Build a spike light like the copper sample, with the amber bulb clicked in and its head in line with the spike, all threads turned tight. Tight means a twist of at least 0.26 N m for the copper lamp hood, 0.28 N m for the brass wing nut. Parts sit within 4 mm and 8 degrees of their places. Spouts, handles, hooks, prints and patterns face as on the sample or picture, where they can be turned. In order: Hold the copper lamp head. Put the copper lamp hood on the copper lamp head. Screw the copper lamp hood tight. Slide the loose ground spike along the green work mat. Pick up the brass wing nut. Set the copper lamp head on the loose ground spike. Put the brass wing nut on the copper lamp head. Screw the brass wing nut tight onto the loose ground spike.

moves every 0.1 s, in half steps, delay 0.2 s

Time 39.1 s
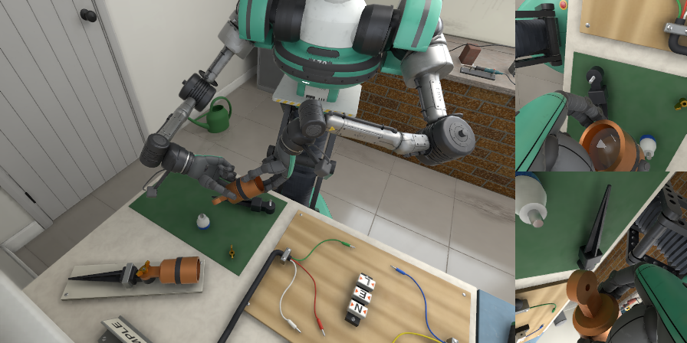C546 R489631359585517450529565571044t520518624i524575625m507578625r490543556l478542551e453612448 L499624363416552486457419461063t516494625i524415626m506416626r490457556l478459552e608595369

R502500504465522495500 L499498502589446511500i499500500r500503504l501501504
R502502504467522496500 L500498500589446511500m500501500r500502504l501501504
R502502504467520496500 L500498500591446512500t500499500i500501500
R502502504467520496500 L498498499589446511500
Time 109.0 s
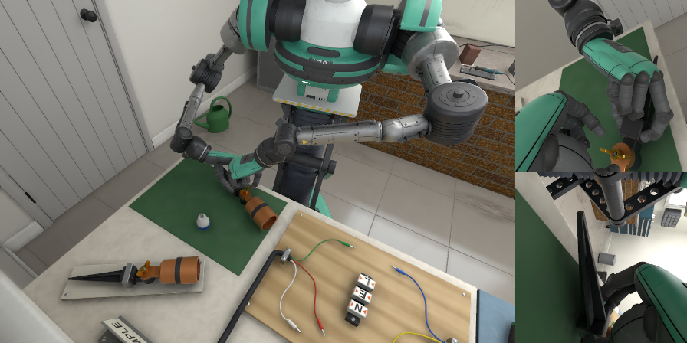C546 R488658387543561433584500554028t515524624i524567625m505566625r490543556l478542551e454616485 L492645380501600500599499487021t515478624i515428625m506457574r490460566l479461559e595571362

L498500499499410502500
L498500499499400502500
L498504499500392500500e439544525
L498504499498388499500
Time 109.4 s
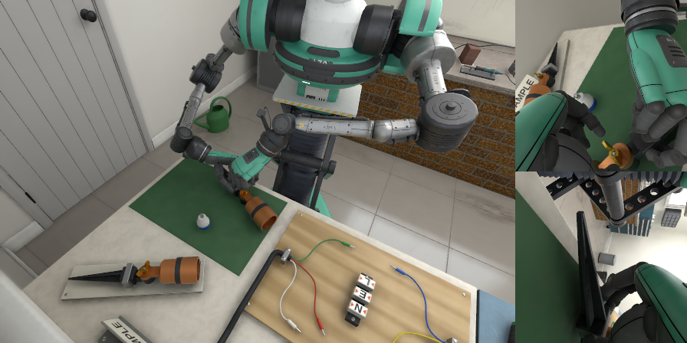C546 R488658387543561433584500554028t515524624i524567625m505566625r490543556l478542551e454616485 L492645380500600501588500547021t515478624i515428625m506457574r490460566l479461559e595577363

L498504499498388499500
L502506501498388499500e411542549
L502512501498404499500t500496500i500504500
L500518503500432497500
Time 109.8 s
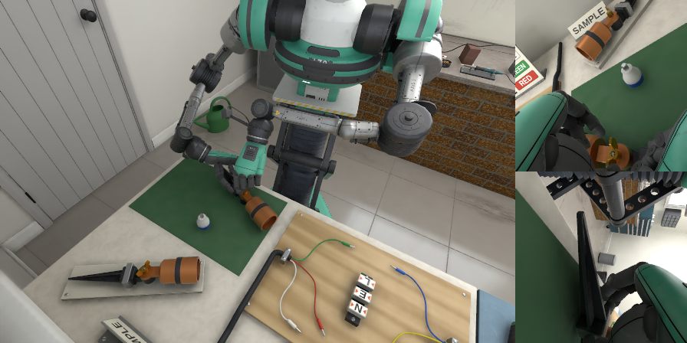C546 R488658387543561433584500554028t515524624i524567625m505566625r490543556l478542551e454616485 L492645379499600501526499596021t515478624i515428625m506457574r490460566l479461559e581587370

L502520501500484497500t500496500i500504500
L500514500500550497500t499497500i499504500e533484475
L500506497500594497500t499497500e566464451
L500500497501610498500t500497500i500504500
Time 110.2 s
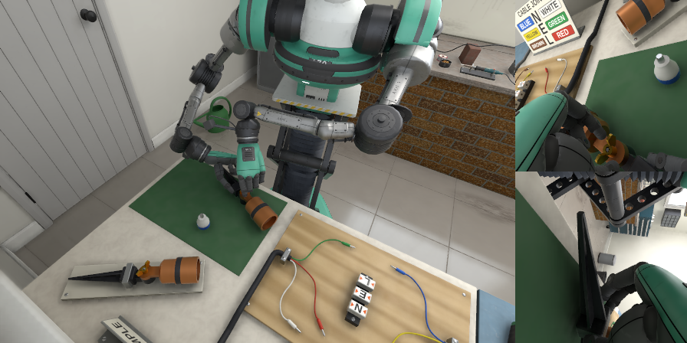C546 R488658387543561433584500554028t515524624i524567625m505567625r490543556l478542551e454616485 L492649380500600500496500600015t516474624i515432625m506457574r490460566l479461559e571593377

L501500498501612498500t500497500i500505500e583456454
L500498500501612498500t500496500i501500500
L499498502503612500500i500499500e564448472
L499498502503614500500t499496500e542436477
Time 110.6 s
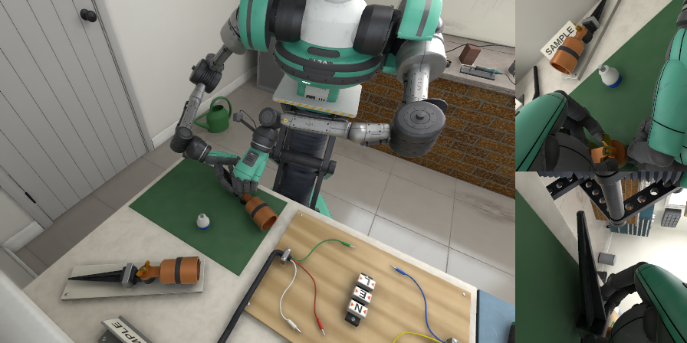C546 R488658387543561433584500554028t515524624i524567625m505566625r490543556l478542551e454616485 L492649380501600500568500573010t516471624i515435626m506457574r490460566l479461559e586585367

L498496499502602501500t500496500e515422481
L497496497503582503500t499496500
L495496496502566501500t499495500
L495496496502562501500t499494500
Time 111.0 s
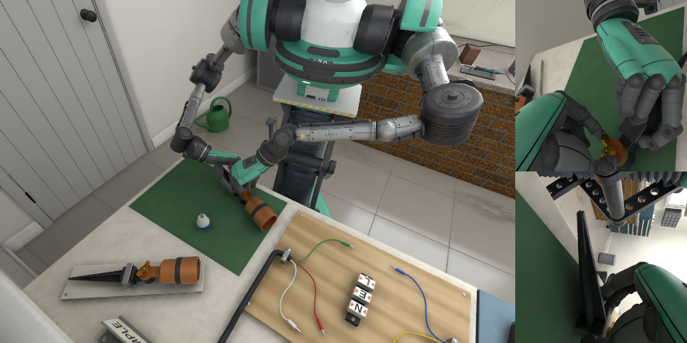C546 R488658387543561433584500554028t515524624i524567625m505566625r490543556l478542551e454616485 L493649380501600499600499506008t516468625i515434626m506456574r490460566l479461559e594572362

L497498497502564501500t499493500
L497498500502566501500t499492499e494564511
L496498502500568500500t499491499e488582518
L496500502501580498500t499492497i501505499
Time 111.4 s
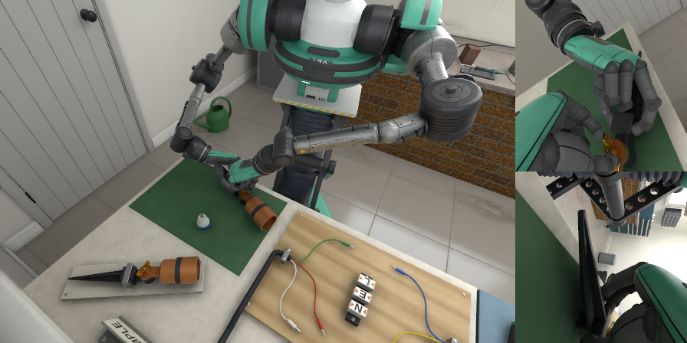C546 R488658387543561433584500554028t515524624i524567625m505566625r490543556l478542551e454616485 L493649380501600499592499460005t516466626i515434626m506456574r490460566l479461559e592569362

L497500503503598500500t499488496i501510498m500500497r500499498l500499498
L496500505503610500500t500484494i502513496r500500497l501500497
L495498506503612500500t500486495i502510497l501500498
L497490507503594500500t500494498i500503499m500501500r500501500l501500500
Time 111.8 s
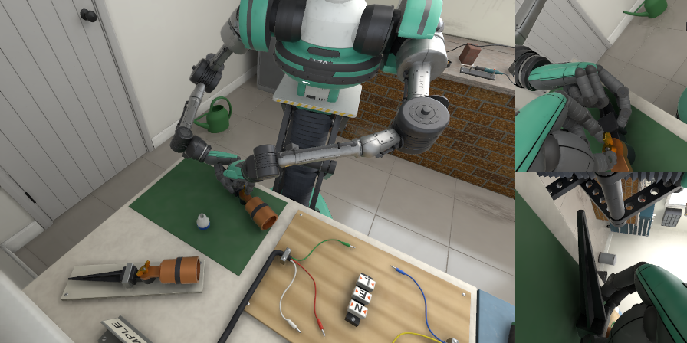C546 R488658387543561433584500554028t515524624i524567625m505566625r490543556l478542551e454616485 L493649379500600499551499414001t516463625i515438625m506456572r490460565l479461558e585582366

L497480507503566500500t500501501i499497501m500500502r500500502l500500502
L498480506501510498500t500502500i500495501e489484501
L499488502500444500500t499505501i500495501e558494467
L500494497500404500500t499505500i500496500e602504454
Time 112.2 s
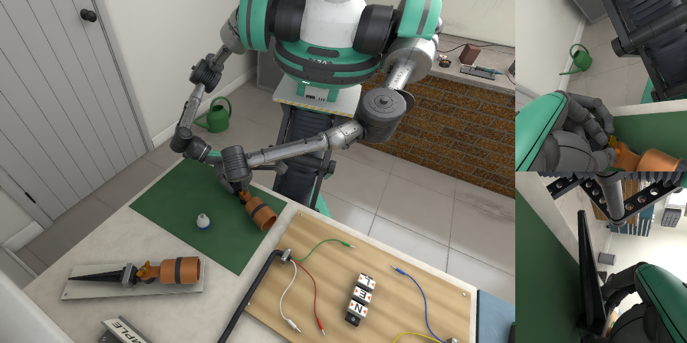C546 R487658387543561433584500554028t515524624i524567625m505566625r490543556l478542551e454616485 L492647380500600500496500400000t518461625i515438625m507457573r490460564l479461558e566581374

L500494497502390501500t499511499i500493500
L498494499500394503500t498515499i499488500m500500501r500500501l500500501
L497494500500402503500t498512499i499491500e577474475
L498494499500410503500t499506500i499497500
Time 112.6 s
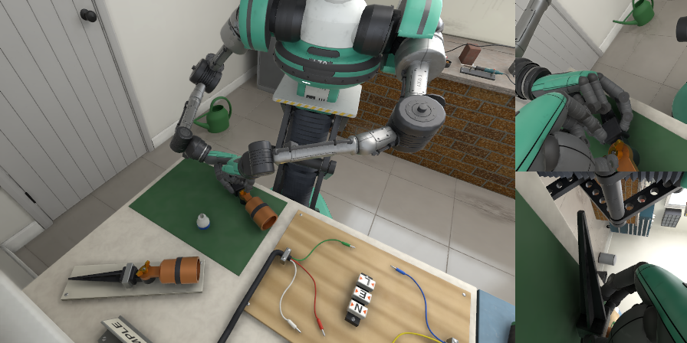C546 R488658387543561433584500554028t515524624i524567625m505566625r490543556l478542551e454616485 L493646379501600499560499420012t517470625i516431625m507456573r490460565l479461559e583581367

L500496500500418503500i500502500
L500498500502424501500i500503500e526482493
L499500502502426501500
Rt507541482 L500502500502420501500
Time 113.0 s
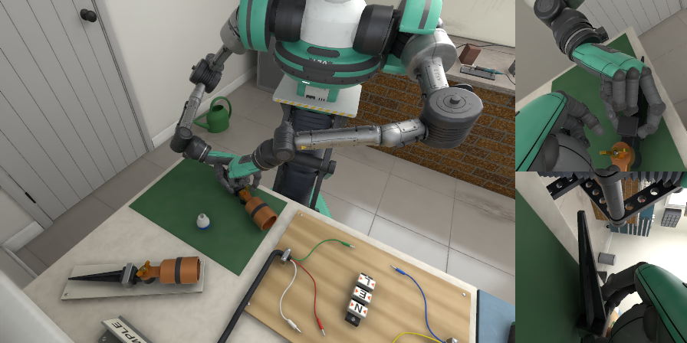C546 R487658387543561433584500554028t515524624i524567625m505566625r490543556l478542551e454616485 L492645380501600499596499472023t515479625i515426625m507456574r490460566l479461559e595574362

L500500500500416500500i500501500
L498500499499408502500
L498502499499398502500
L498502499497390500500
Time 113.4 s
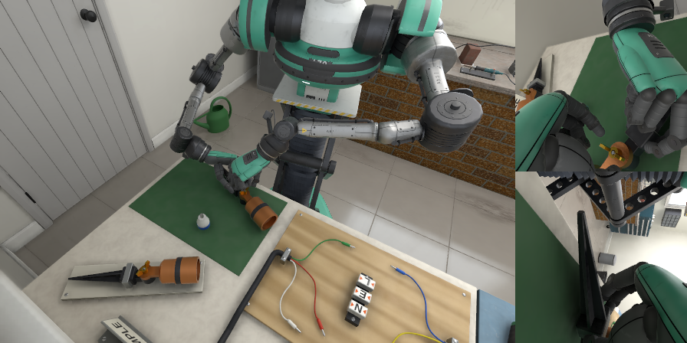C546 R487658387543561433584500554028t515524624i524567625m505566625r490543556l478542551e454616485 L493645380501600501595499530022t515479625i515427625m507456574r490460566l479461559e597577363

L498504499498388499500e421544534
L498506499498388499500
L500504500498388499500
L502510501498404499500t500494500i500505500e424532552
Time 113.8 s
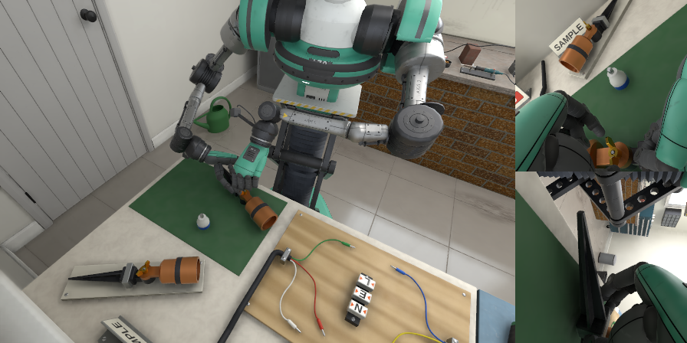C546 R487658387543561433584500554028t515524624i524567625m505566625r490543556l478542551e454616485 L492645380499600501545500589022t515479625i515427625m507456574r490460566l479461560e586587368

L502518501498432499500
L502520501500484497500t500495500i500505500
L501514498500552497500t500495500i500505500
L501504496500596497500t500495500i500505500e568468447
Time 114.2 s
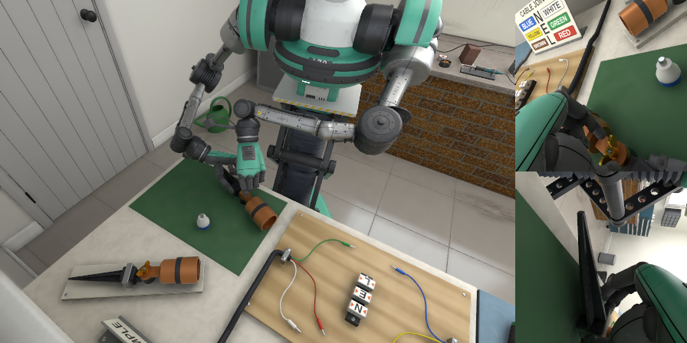C546 R487658387543561433584500554028t514524624i524567625m505566625r490543556l478542551e454616485 L492648380499600500488500599015t515474625i515431625m507456574r490460566l479461560e571594378

L501502498501610498500t500495500i500505500
L500500500501612498500t500495500i501505500e582456453
L498498499501612498500t499494500i501506500
L498498499503612500500t499494500i501507500e564446469
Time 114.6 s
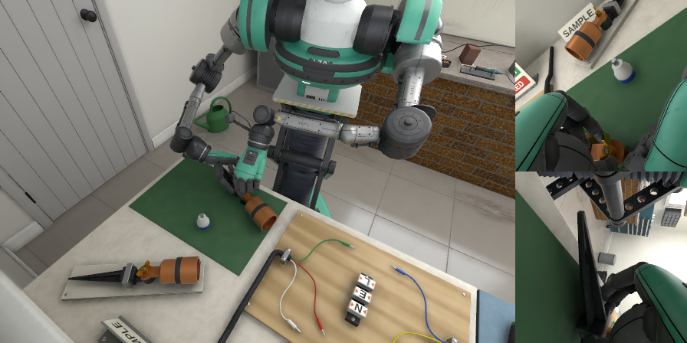C546 R487658387543561433584500554028t514524624i524567625m505566625r490543556l478542551e454616485 L492649380500600500552500585008t516469625i515436626m507456574r490460566l479461560e583590370

L499500502503612500500t499497499i500504499
L500498500502602501500t500493497i501507497m500500499r500500499l500500499e516424480
L498496499502584501500t501489496i502511496m500500497r500500497l500500497
L497494497502570501500t501488496i502513496l501500497
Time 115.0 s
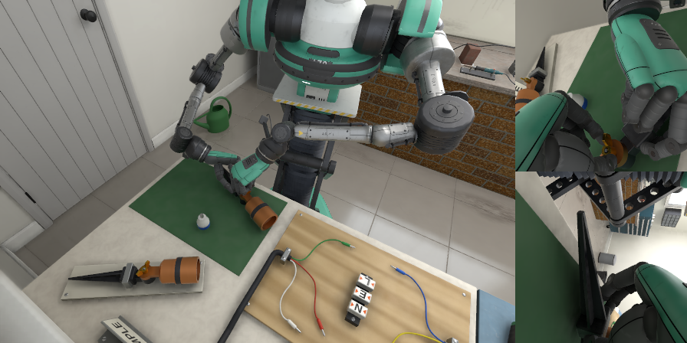C546 R488658387543561433584500554028t514524624i524567625m505566625r490543556l478542551e454616485 L493650380501600500598499521004t515467625i515439626m507456574r490460566l479461559e595579363

L496496499502566501500m500500497r500500497
L498496499502566501500t501488496m500500497r500500497l501499498
L499498502501568498500m500500497l500500498e490558512
L499500502501572498500t499488496m500500497r500500497l500500498
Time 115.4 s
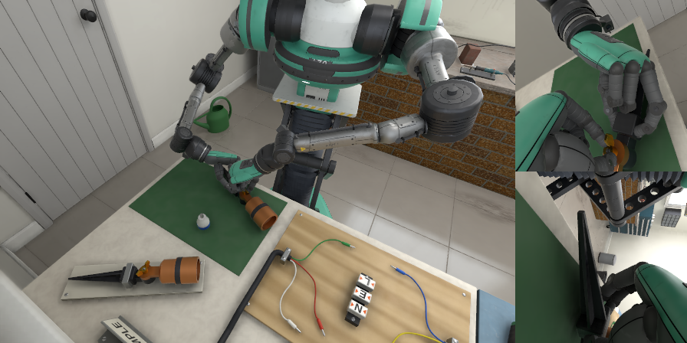C546 R487658387543561433584500554028t515524624i524567625m505566625r490543556l478542551e454616485 L492649380501600499595499469001t516465624i516442625m507456571r491460562l479461556e593570362

L502502501501586498500i501508497m500500497r500500497l500500498
L502502501501602498500t499493498m500500497l500499498
L500502503501610498500m500500497r499499498l500499498
Ri497479492 L499500502500610500500t500494498i501506498
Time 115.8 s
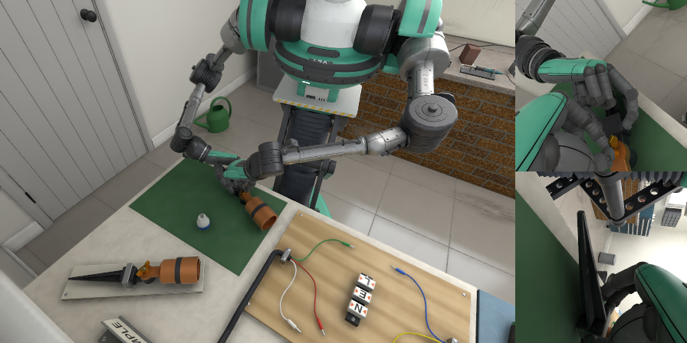C546 R487658387543561433584500554028t515524624i524567625m505566625r490543556l478542551e454616485 L492649380500600500562499422000t517459623i516446624m507456567r491460559l479460553e588580365

L499492502500586500500t500498499i500502499m500500501r500500501l500501500
L500484503498556499500t500500499i500499500l500501501
L500484500498530499500t499501500i500497501
Lt499503500i500495500m500500502r500500501l500500501
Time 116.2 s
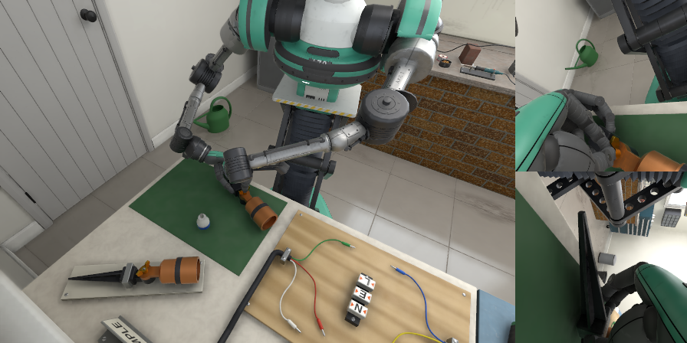C546 R487658387543561433584500554028t514524624i522567625m505567625r490543556l478542551e454616485 L492648380499600501499501400000t518460623i517447624m507456566r490460558l479460552e568582373

Lt499511501i499489501r500500503l501501502
Lt498516501i498484501m499499504r500500504l501501503
Lt498516501r500500504l500500505
Lt499509501m500500502r500499503l500499503
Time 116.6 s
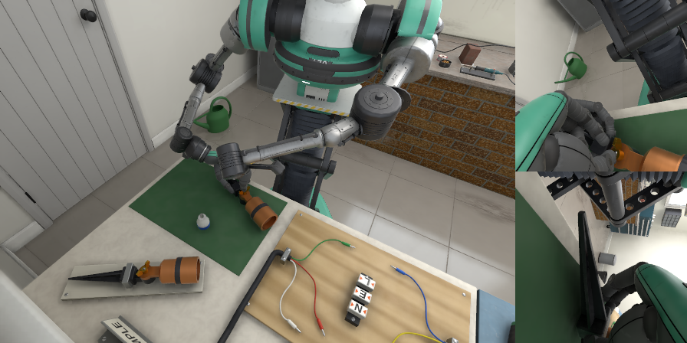C546 R487658387543561433584500554028t514524624i522567625m505566625r490543556l478542551e454616485 L492646380500600500490500401004t517466623i516438625m507456568r490460561l479461554e564580375

L501500498m500500502r500500502l500500503
Li500499500m500500502r500500502
L501500498m500500502
Le498492499
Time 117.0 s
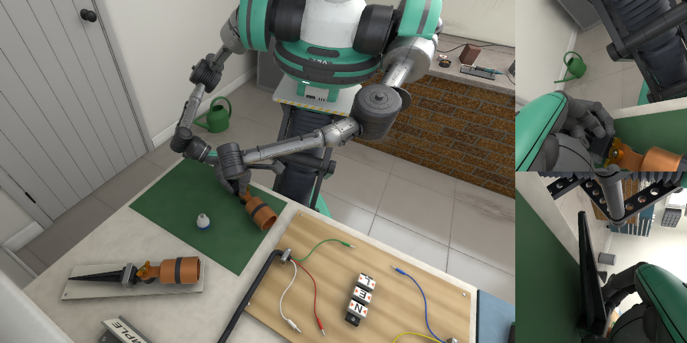C546 R487658387543561433584500554028t514524624i522567625m505566625r490543556l478542551e454616485 L492646380500600500490500400022t515479624i515428625m506455571r491460565l479461559e564580375

Lm500501501
Lm500501501
R502504501 L500502500
R502502501 Lm500500501
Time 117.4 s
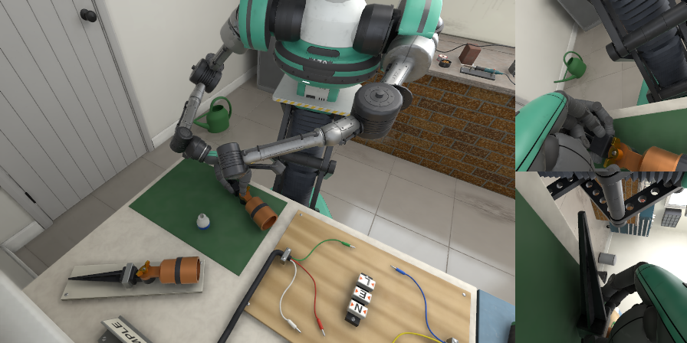C546 R487658387543561433584500554028t514524624i522567625m505566625r490543556l478542551e454616485 L493646380500600500490500400022t515479624i515428625m506456573r491460566l479461560e564579375

R500500500
R498500499500494500500
R497500497500490500500
R495500496501490498500
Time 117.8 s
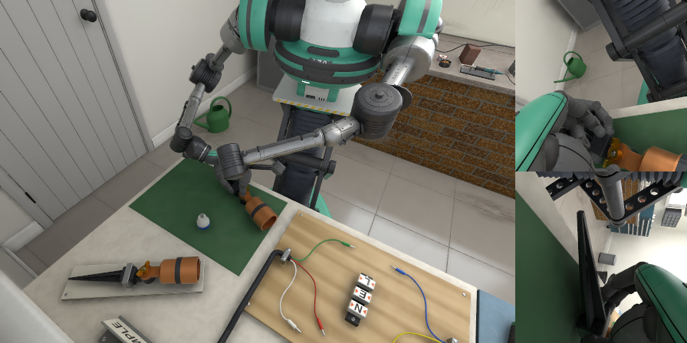C546 R487658387543561434584500554028t515524624i522567625m505566625r490543556l478542551e454616485 L492647380500600500490500400021t515479624i515428625m506456574r491460566l479461560e564579375

R497504497501492498500
R498508499
hold
R498508499
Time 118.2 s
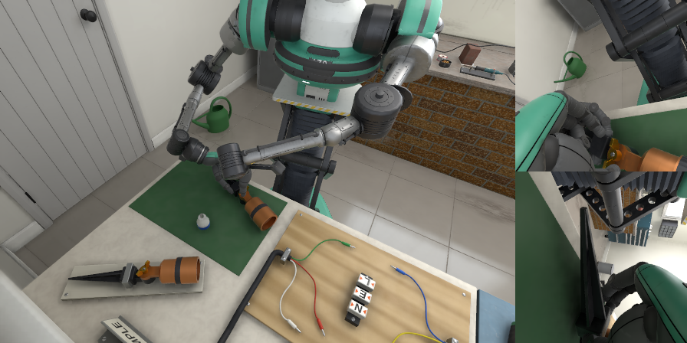C546 R487658387548561437580500560028t516524624i522567625m505566625r490543556l478542551e453616481 L493647380500600500490500400021t515479624i515428625m506456574r491460566l479461560e564579375

hold
hold
L498500499500454500500
L498498499500410500500
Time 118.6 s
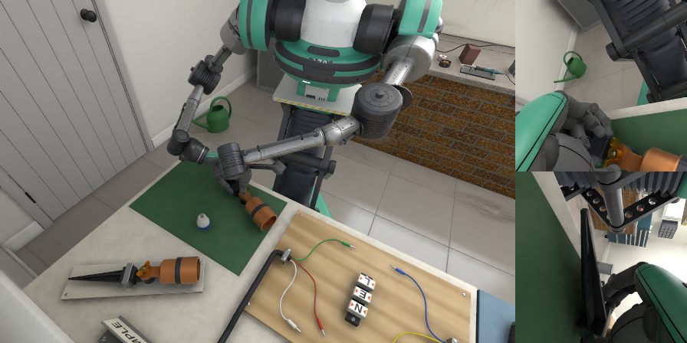C546 R487658387548561437580500560028t515524624i522567625m505566625r490543556l478542551e453616481 L493647380500600500490500400021t515479624i515428625m506456574r491460566l479461560e564579375

L503496497502390501500e613504450
Rt506541483m500478490 L500494497500390503500
L498494499500398503500
L497494500500406503500e567470477
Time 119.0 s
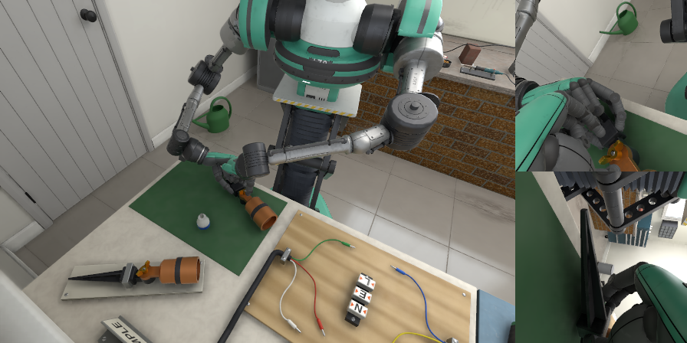C546 R487658387548561437580500560028t515524624i522567625m505566625r490543556l478542551e453616481 L493646380501600499550499413021t515479624i515428625m506456574r491460566l479461560e579581368

L497496500500412503500
L499498502502418501500e530472488
L499498502502422501500e524508499
L499500502502422501500
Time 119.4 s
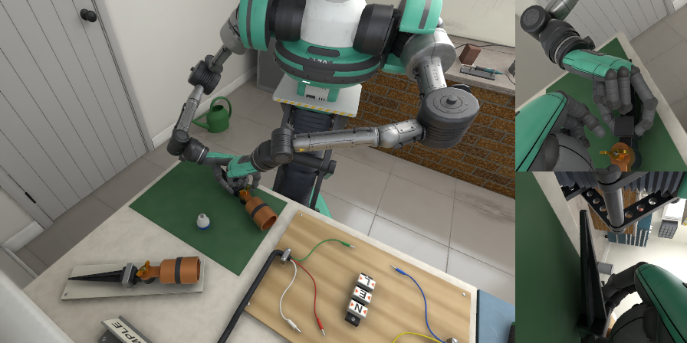C546 R487658387548561437580500560028t514524624i522567625m506567625r490543556l478542551e453616481 L492645380501600499593499464021t515479624i515428625m506456574r491460566l479461560e594575363

L498500499500418500500
L498502499500414500500
L497502497499402502500
L497504497497392500500
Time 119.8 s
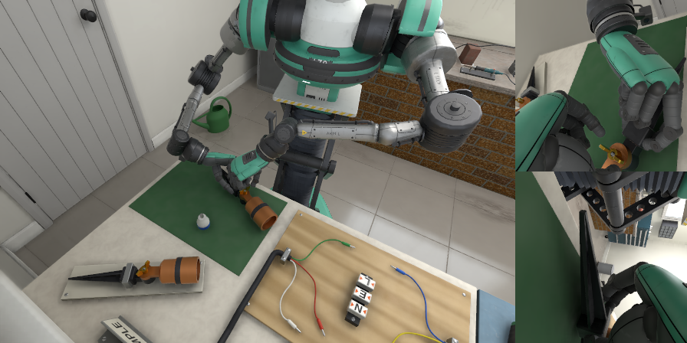C546 R487658387548561437580500560028t514524624i522567625m506567625r490543556l478542551e453616481 L492645380501600501598499522021t515479624i515428625m506456574r491460566l479461560e597578363

L498504499497388500500
L500504500497388500500e419544540
L501506498498388499500
L500506500498394499500t500497500i500502500
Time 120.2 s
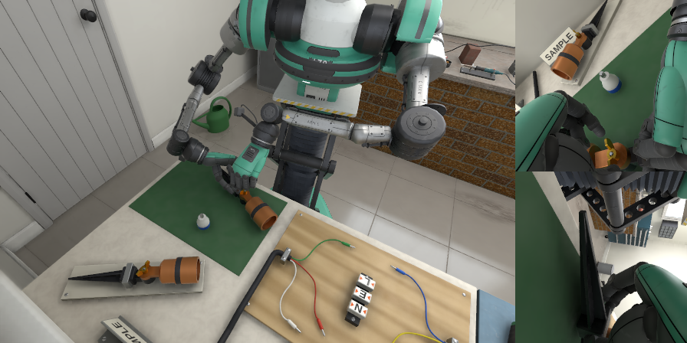C546 R487658387548561437580500560028t514524624i522567625m506567625r490543556l478542551e453616481 L492645380499600501554500584021t515479624i515428625m506456574r491460566l479461560e588589368

L502514501500418497500t500495500i500505500e434526547
L502522501500454497500t500495500
L501518498500518497500t500496500i500505500
L500508497500576497500t500496500i500505500
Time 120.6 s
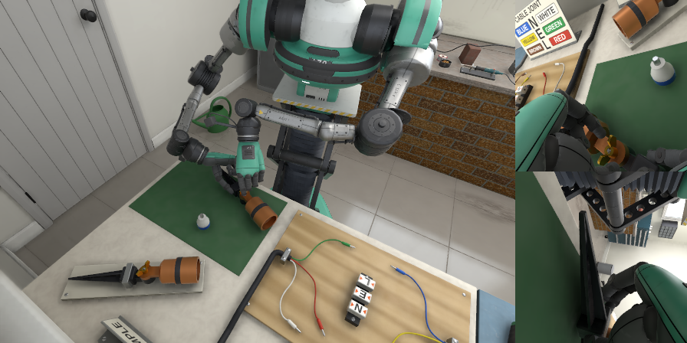C546 R487658387548561437580500560028t514524624i522567625m506567625r490543556l478542551e453616481 L492647380499600500490500600016t515475624i515431625m506456574r491460566l479461560e572596378

L501502496501604498500t500496500i500505500e578464445
L501500498501612498500t499496500i500505500
L500500500501612498500t500496500i500500499e579454456
L499500502501612498500t500496500i500499500
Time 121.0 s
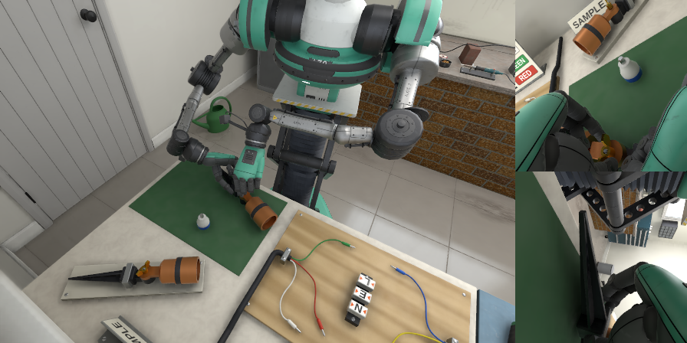C546 R487658387548561437580500560028t514524624i522567625m506567625r490543556l478542551e453616481 L492649380500600500543500590009t515470624i515435626m506456574r491460566l479461560e580593372

L497500500503610500500t500496500e554448472
L497498500503606500500t500498499i501505499
L498498499503592500500t500494498i501510498m500500498r500500498l500499498e505432481
L497496497502576501500t501489496i502514496m500500497r500500497l501500497
